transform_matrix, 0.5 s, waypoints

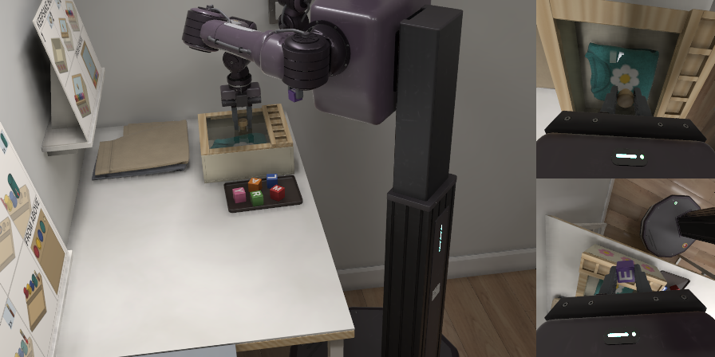R 367 -177 187, 1 0 -100, -93 38 -1, 29. L 475 -59 108, 0 0 -100, -74 -67 0, 28. Base. Camera -719 1446 1096, 51 -69 -52, -82 -57 -5
right matrix: -0.377 -0.926 0.006 0.367 -0.926 0.377 0.000 -0.177 -0.002 -0.005 -1.000 0.187; gripper: 0.029
left matrix: 0.671 -0.742 0.001 0.475 -0.742 -0.671 -0.001 -0.059 0.001 0.000 -1.000 0.108; gripper: 0.028
base: 0.000 0.000 0.000

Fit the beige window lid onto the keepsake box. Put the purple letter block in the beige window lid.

right matrix: -0.377 -0.926 0.005 0.367 -0.926 0.377 -0.001 -0.177 -0.001 -0.005 -1.000 0.187; gripper: 0.001
left matrix: 0.670 -0.742 0.001 0.474 -0.742 -0.670 0.000 -0.058 0.001 0.000 -1.000 0.090; gripper: 0.000
